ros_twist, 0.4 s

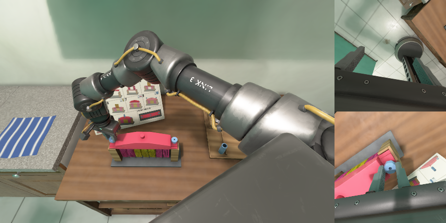R 559 -5 189, 0 0 -100, 75 66 0, 24. L 420 474 477, 0 0 -100, 0 -100 0, 110. Base. Head -30 50. Camera 117 -37 808, 56 -32 -77, -50 -87 0

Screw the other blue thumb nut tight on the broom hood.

right_twist: {linear: {x: 0.001, y: 0.000, z: -0.001}, angular: {x: -0.02, y: 0.02, z: -2.00}}
right_gripper: {position: 0.000}
left_twist: {linear: {x: 0.000, y: 0.000, z: 0.000}, angular: {x: 0.00, y: 0.00, z: 0.00}}
left_gripper: {position: 0.110}
cmd_vel: {linear: {x: 0.000, y: 0.000}, angular: {z: 0.000}}
head: {pan: 0.00, tilt: 0.00}
